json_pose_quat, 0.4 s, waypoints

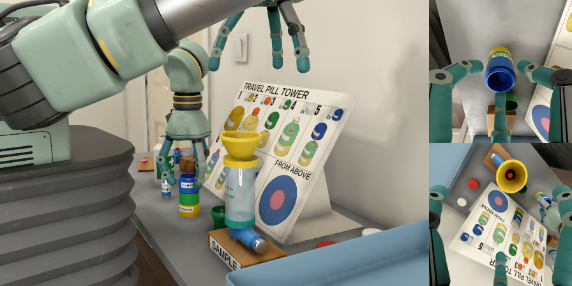R 401 -202 324, 0 0 -100, 0 100 0, 142, tips 0 -82 147, 71 41 147, -71 41 147. L 381 0 79, 0 -1 -100, 92 38 0, 54, tips 0 35 147, 30 -18 147, -30 -18 146. Base. Camera -51 -686 340, 57 79 -22, 81 -59 0
{"right": {"position": [0.401, -0.202, 0.324], "rotation": [0.001, 0.000, -1.000, 0.000], "gripper": 0.142, "thumb": [0.000, -0.082, 0.147], "index": [0.071, 0.041, 0.147], "middle": [-0.071, 0.041, 0.147]}, "left": {"position": [0.381, 0.000, 0.079], "rotation": [0.002, 0.555, 0.832, -0.003], "gripper": 0.054, "thumb": [0.000, 0.035, 0.147], "index": [0.030, -0.018, 0.147], "middle": [-0.030, -0.018, 0.146]}, "base": [0.000, 0.000, 0.000]}

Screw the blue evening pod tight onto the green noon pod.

{"left": {"position": [0.381, 0.001, 0.078], "rotation": [0.002, 0.199, 0.980, -0.002], "gripper": 0.038, "thumb": [0.000, 0.025, 0.147], "index": [0.022, -0.013, 0.147], "middle": [-0.024, -0.014, 0.147]}}
